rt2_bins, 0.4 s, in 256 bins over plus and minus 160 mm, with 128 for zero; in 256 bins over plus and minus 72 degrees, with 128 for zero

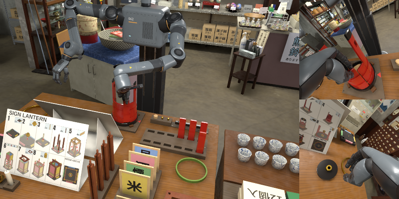R 496 -372 208, 0 0 -100, 94 -34 0, 17, tips 17 30 123, 25 64 125, 6 63 125, -13 40 67. L 513 77 188, -15 3 -99, 80 60 -10, 2, tips 17 -38 123, 24 -56 125, 6 -57 124, -14 -43 56. Base. Camera 1619 616 938, -81 -29 -51, -36 93 4

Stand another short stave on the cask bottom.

0 128 128 128 128 128 128 211 128 128 128 128 128 128 128 128 128 128 128 128 125 126 123 128 128 128 255 128 128 128 128 128 128 128 128 128 128 128 128 128 128 128
